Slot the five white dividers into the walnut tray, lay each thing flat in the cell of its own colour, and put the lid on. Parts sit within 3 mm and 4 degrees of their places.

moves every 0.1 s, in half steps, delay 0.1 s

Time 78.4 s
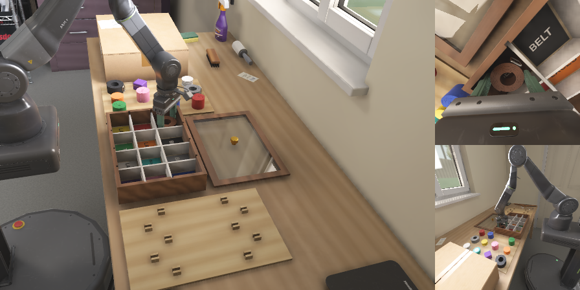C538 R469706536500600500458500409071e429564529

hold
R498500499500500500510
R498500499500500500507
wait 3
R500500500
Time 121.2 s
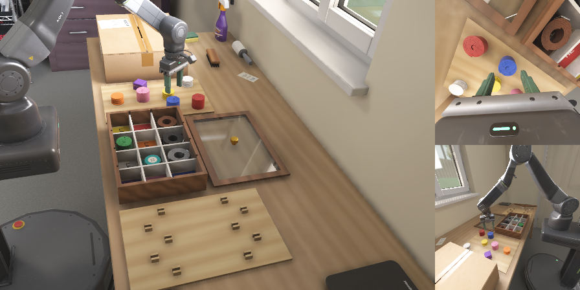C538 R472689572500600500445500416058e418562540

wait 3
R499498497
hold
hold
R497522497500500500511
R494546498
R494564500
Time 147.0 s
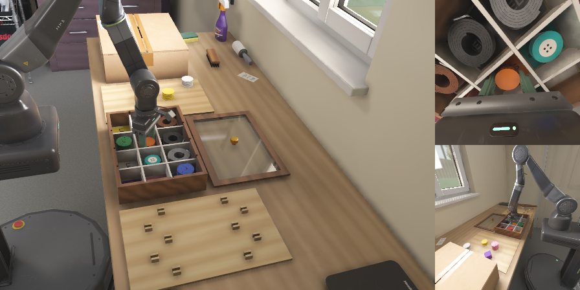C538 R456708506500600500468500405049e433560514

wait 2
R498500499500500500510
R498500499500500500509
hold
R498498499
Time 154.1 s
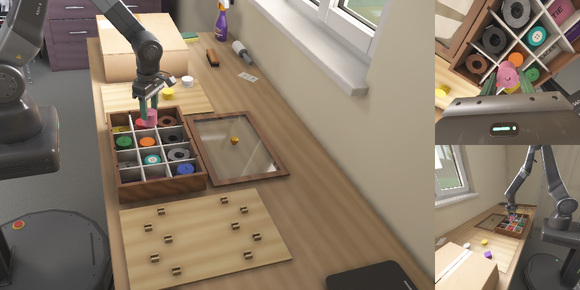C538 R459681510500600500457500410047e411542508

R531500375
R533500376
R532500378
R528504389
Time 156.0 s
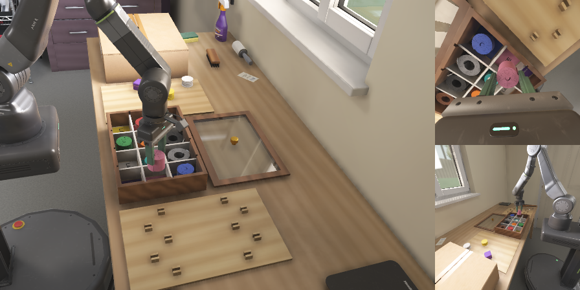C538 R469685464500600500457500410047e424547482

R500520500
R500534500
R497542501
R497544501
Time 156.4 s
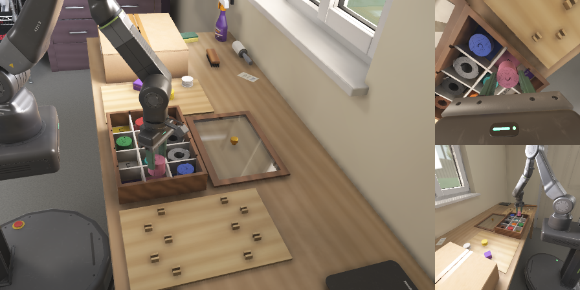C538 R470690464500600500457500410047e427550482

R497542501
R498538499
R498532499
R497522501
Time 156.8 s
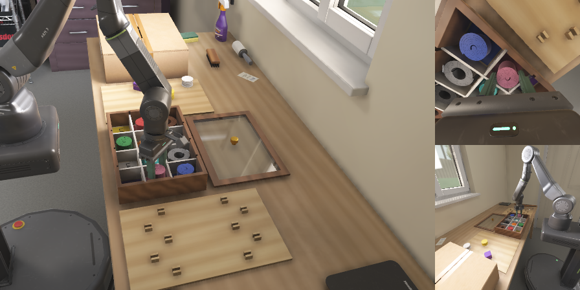C538 R470700464500600500457500410047e435556482

R497514501
R497506501
hold
hold
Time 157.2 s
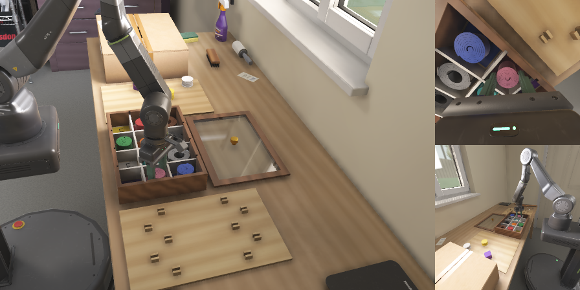C538 R470703464500600500457500410047e438559482

hold
R498498499500500500510
hold
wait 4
R497488501
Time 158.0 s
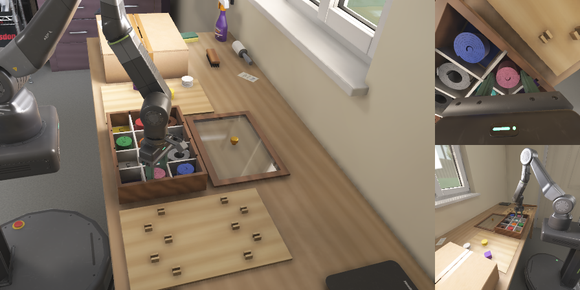C538 R470702464500600500457500410057e438559482

R497468501
R498446506
R497426516
R496432547500498500500
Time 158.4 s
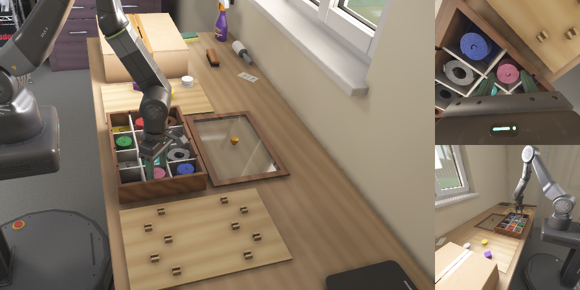C538 R470696465500600500457500410057e433554482

R494460591
R492488620500496500500
R493498629500494500500
R493502629500492500500
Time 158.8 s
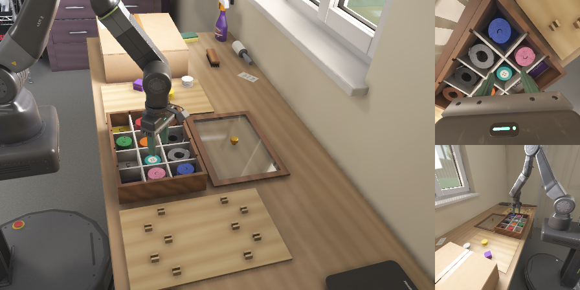C538 R469687482500600500458499409057e424548492

R491502628502492501500
R491502628503492499500
R493504629503490499500
R493504629502490501500
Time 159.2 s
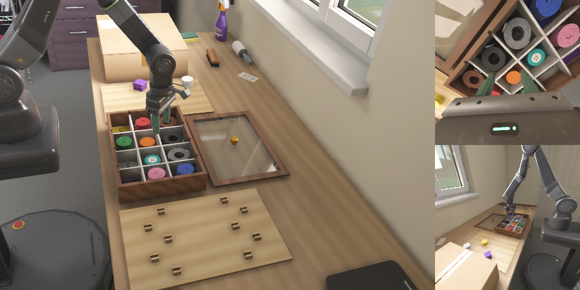C538 R468687509500600499464499407057e421549508

R493502629500492500500
R493502629500492500500
R493502629502490501500
R494502627503492499500
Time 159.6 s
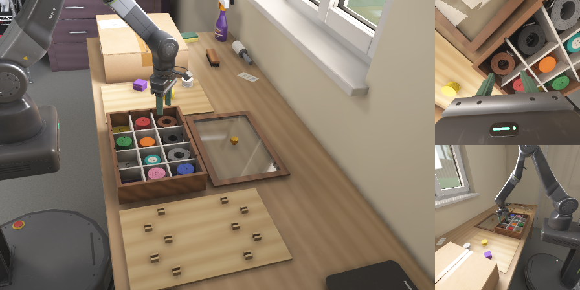C538 R467688537500600499470499405057e418552523

R494504627503492499500
R492504626502492501500
R494502627502494501500
R494500619502496501500
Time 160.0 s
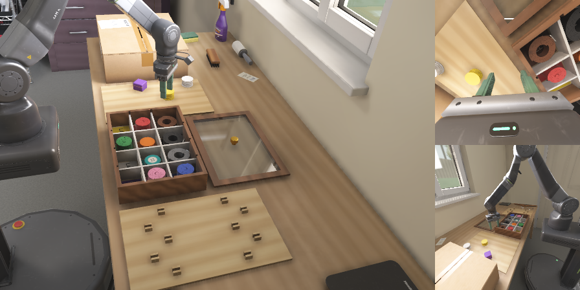C538 R466689565500600499476499403057e415558537

R493500606
R494500583
R497500558501498498500
R500500532
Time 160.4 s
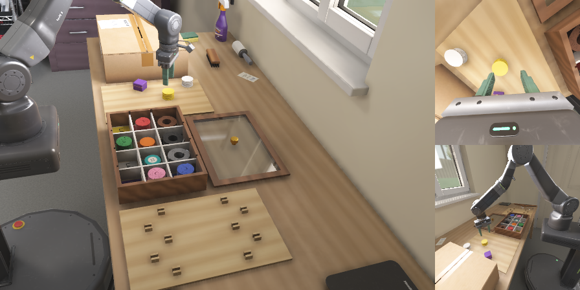C538 R465689589500600499478499402057e413566548

R499498510
R498498499502500501500
hold
hold
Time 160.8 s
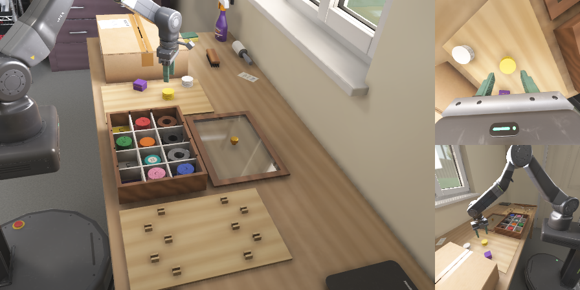C538 R465689593500600500479500402057e413568551

hold
hold
R500498494
hold
hold
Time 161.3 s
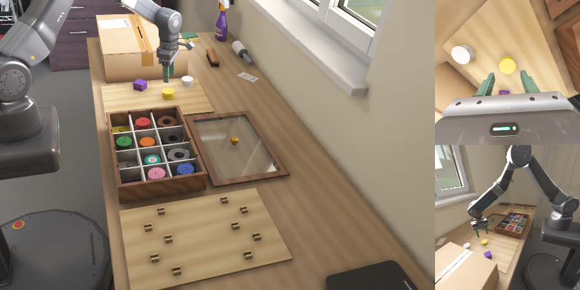C538 R465690593500600500479500402057e413567550

hold
R496522499500500500511
R496550501
R496572501
R498578499
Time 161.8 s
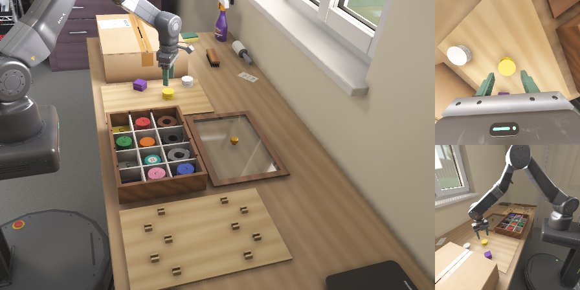C538 R465695593500600500479500402068e414570552

R499564497
R499540497
R499518497
hold
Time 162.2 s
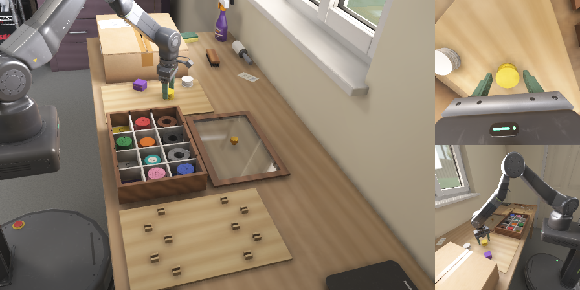C538 R465709593500600500479500402068e417579557

R499498497
hold
R499498497500500500476
hold
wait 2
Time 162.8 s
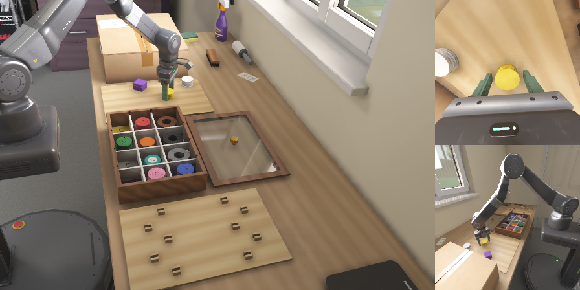C538 R465710593500600500479500402068e418579557

hold
hold
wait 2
R499494497
R499476497
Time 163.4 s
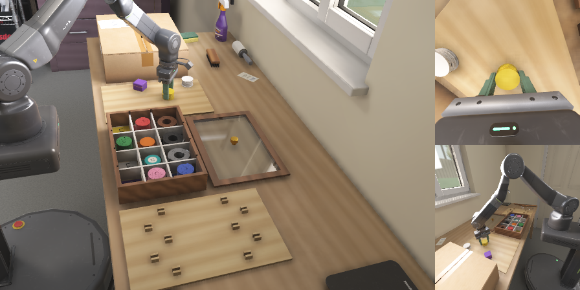C538 R465710593500600500479500402049e418579557

R499452497
R496424492
R491406482
R478412454
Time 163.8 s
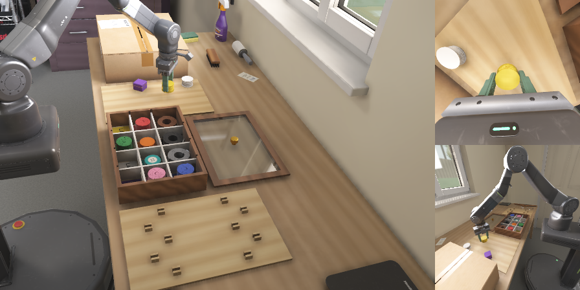C538 R464698592500600500479500402049e415573554

R464436422
R455466399
R449488391
R446498388
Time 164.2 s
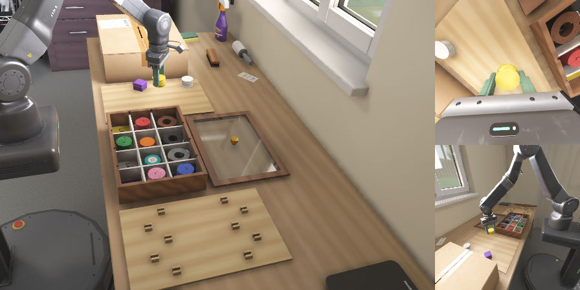C538 R456686575500600500479500402049e408558542

R448498389
R448498389
R448500389
R446500388
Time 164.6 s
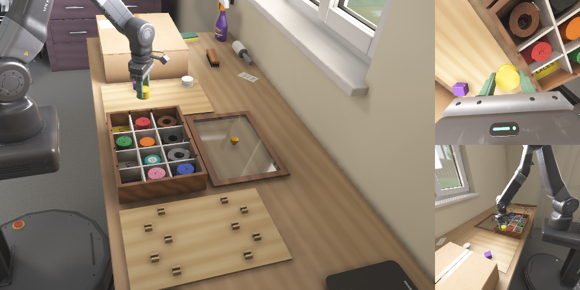C538 R445686551500600500479500402049e404548531

R449500391
R455502404
R463508419
R473516444
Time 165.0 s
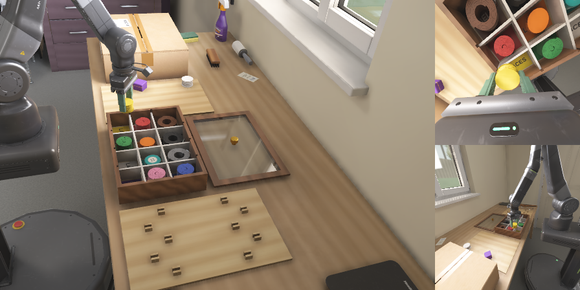C538 R434687530500600500479500402049e401542521

R485520469
R494514487
hold
hold
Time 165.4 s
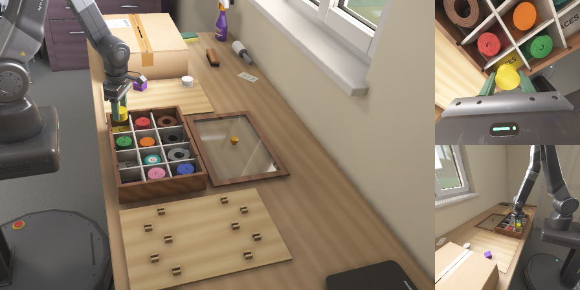C538 R431690524500600500479500402049e403543521

hold
hold
hold
R499500502
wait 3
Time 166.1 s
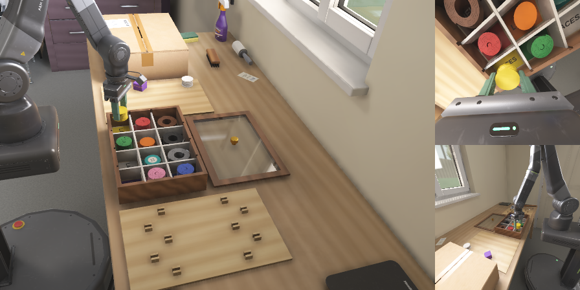C538 R431690524500600500479500402049e403543521

R499510497
R499522497
R498534499
R498540499
R499544497
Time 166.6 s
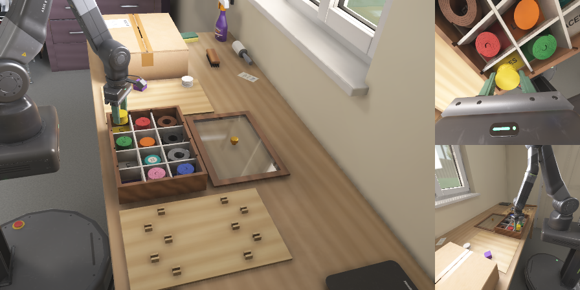C538 R431695524500600500479500402049e407547525

R501544498
R500540500
R498532499
R499522497
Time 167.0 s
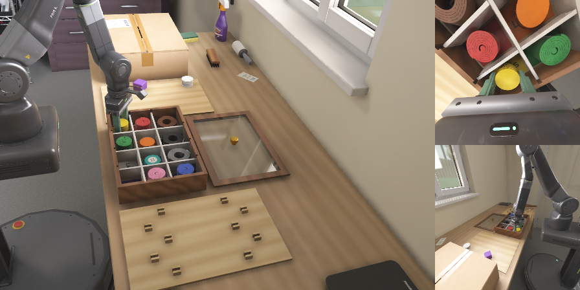C538 R431704524500600500479500402049e415555532

R499514497
hold
R498502499
hold
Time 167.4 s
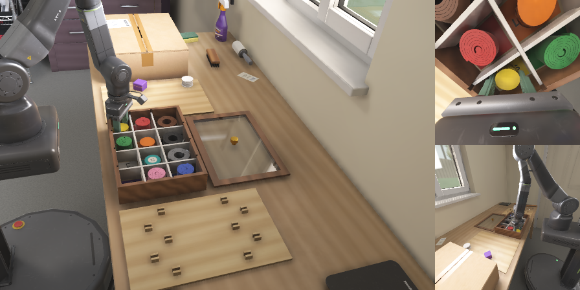C538 R431708524500600500479500402049e418558534

hold
R500498500500500500510
R500498500500500500509
hold
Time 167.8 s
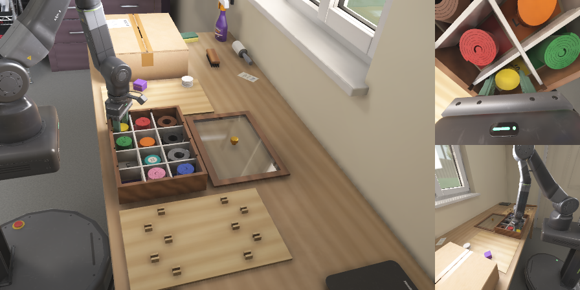C538 R431708524500600500479500402049e418558534

R499500497
R499496497
R499478497
R498456499
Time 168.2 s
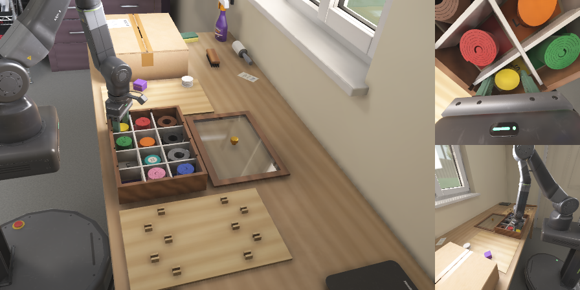C538 R431708524500600500479499402058e418558534

R498432499
R502416507
R518422538
R539442575
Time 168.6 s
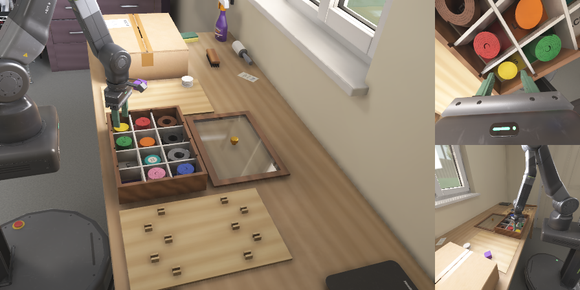C538 R431694525500600500479500402058e407547525

R552472601500500500500
R558494612
R560504614
R560504614
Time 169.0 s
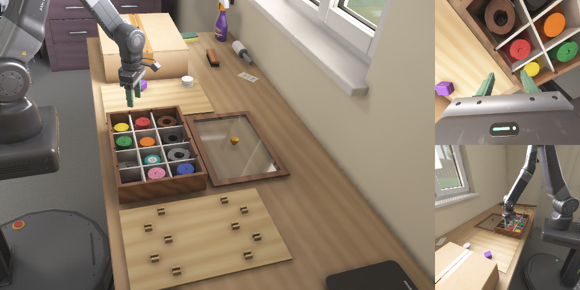C538 R442687544500600499479499402058e403546527

R558502613
R558502613
R558502612
R558504612
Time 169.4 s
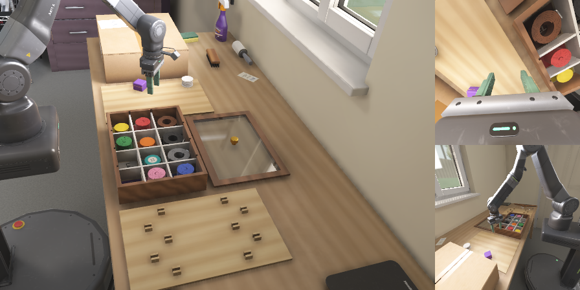C538 R455688569500600499479499402058e408555539

R558502613
R558502613
R560502612
R558502612
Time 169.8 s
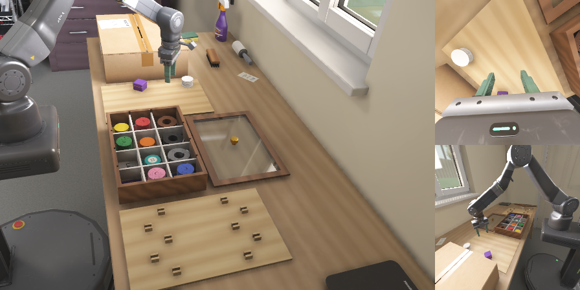C538 R469689594500600499479499402058e414569551

R554500601
R546500588
R533498562
R522498540
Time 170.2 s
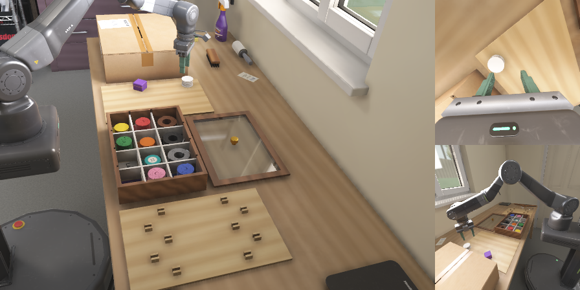C538 R481689616500600499479499402058e420587561

R510496518
hold
hold
R499498497
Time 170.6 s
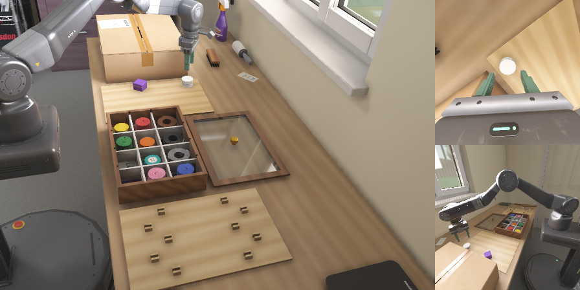C538 R484690622500600499479499402058e421594564

hold
hold
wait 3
R495520496500500500510
R492546497
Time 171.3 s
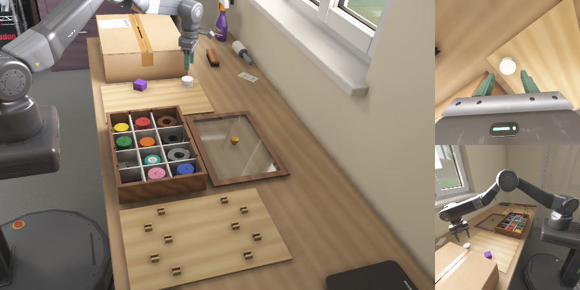C538 R484690622500600500479500402058e421594564

R492564499
R496568499
R497556497
R499538497
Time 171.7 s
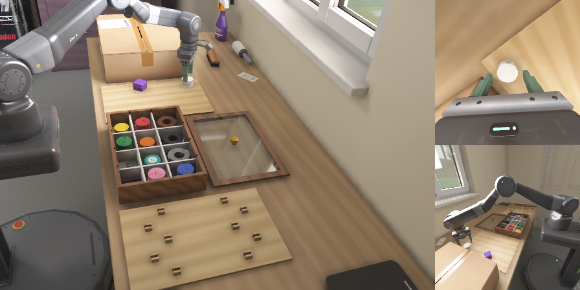C538 R483704622500600499479499402068e422600566

R498516499
hold
hold
hold
R499498497500500500477
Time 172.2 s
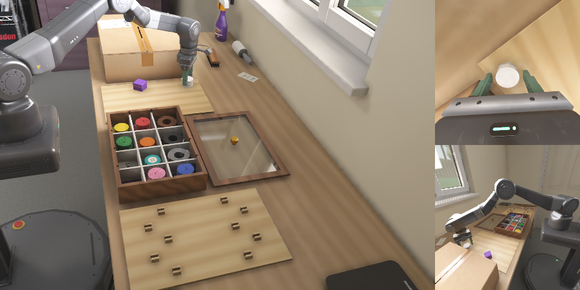C538 R483708622500600500479500402068e423603567

hold
hold
hold
hold
hold
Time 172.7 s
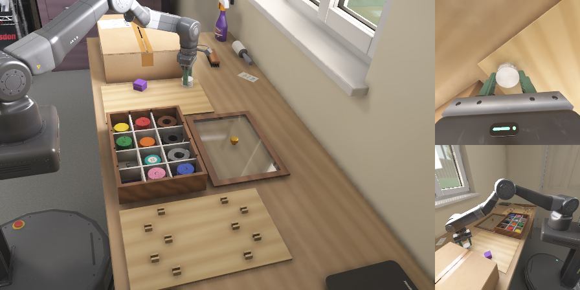C538 R483708622500600499479499402049e423603567

hold
R499498497500500500495
R499494497
R499474497
R499448497
R497418490
R495402477
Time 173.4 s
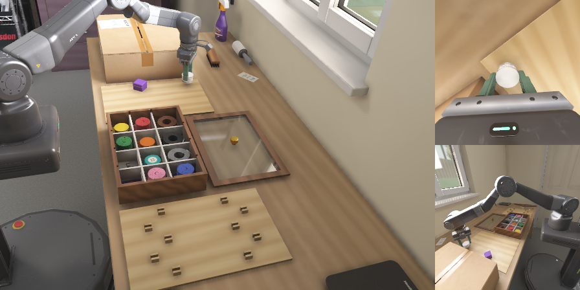C538 R482700621500600499479499402049e422600566

R486412442
R477440407
R472468386
R470490379500500500500
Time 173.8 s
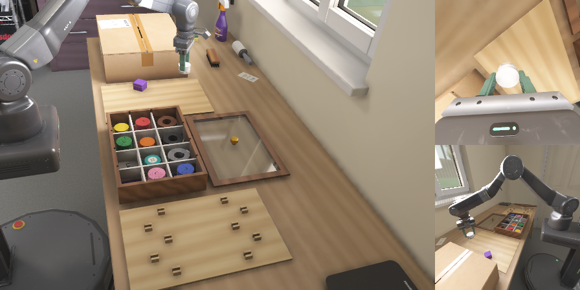C538 R479685607500600500479500402049e419580557

R469498377
R469498377
R469498377
R469498377
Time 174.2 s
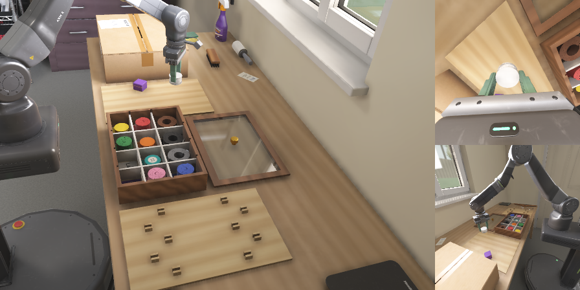C538 R472684581500600500479500402049e416564544

R471498377
R471498377
R469500377
R468498379
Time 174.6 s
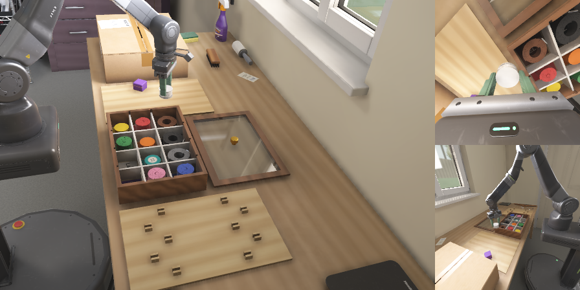C538 R465684555500600500479500402049e414554531

R468498379
R471498377
R471500377
R470498379
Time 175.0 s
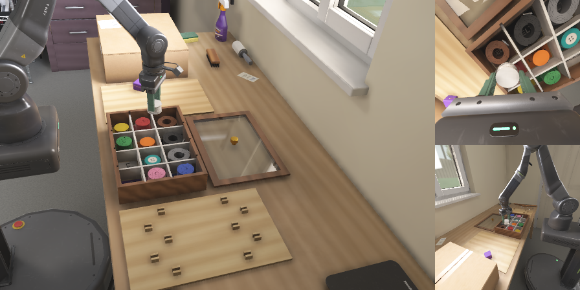C538 R458684529500600500479500402049e412547519

R468498379
R468498379
R470500379
R472500380
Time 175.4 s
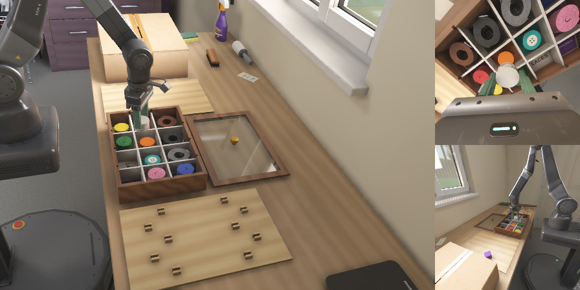C538 R451684503500600501479501402049e411542505

R474504391
R477510409
R485516440
R493520466
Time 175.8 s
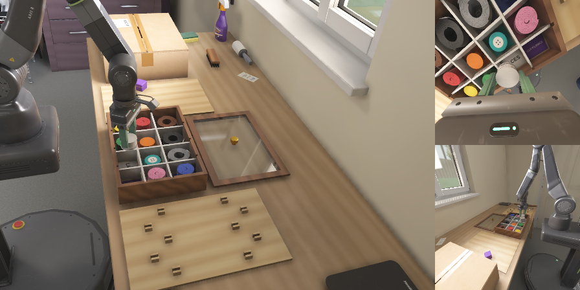C538 R446686481500600501479501402049e413541493

R496514486
hold
hold
hold
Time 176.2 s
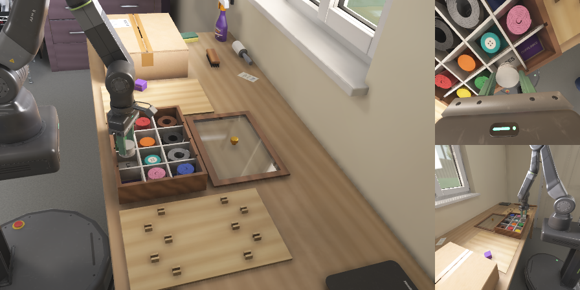C538 R445688478500600500479500402049e416543491

hold
R499500502
hold
R499500502
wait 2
R498508499
R498520499
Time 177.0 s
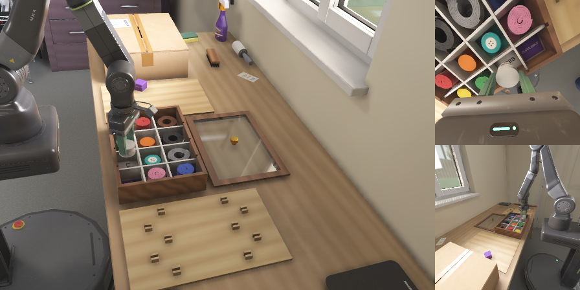C538 R445689479500600500479500402049e416543491

R497534501
R499542502
R500544500
R500544500
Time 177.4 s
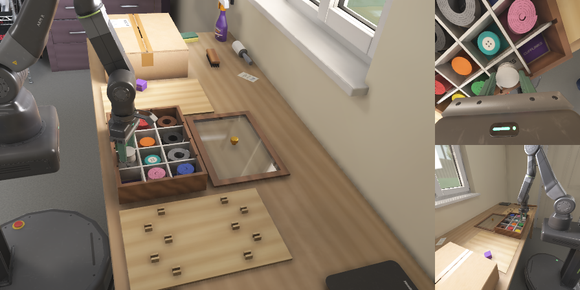C538 R445696479500600500479500402049e424548492

R498538499
R498532499
R498522499
R498516499
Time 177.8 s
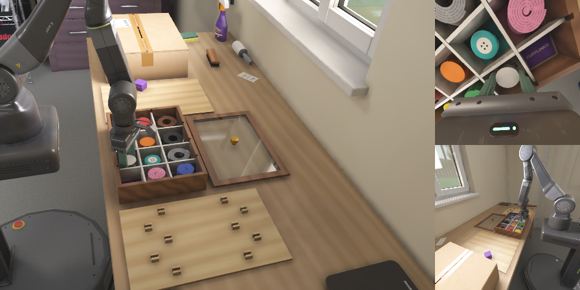C538 R445705479500600500479500402049e433555493

hold
hold
hold
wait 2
R497500501500502500510
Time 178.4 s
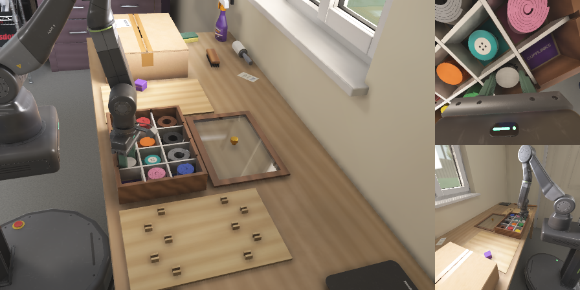C538 R445706478500600500479500402049e435557494

R497500501500502500508
R500498500500500500500
hold
hold
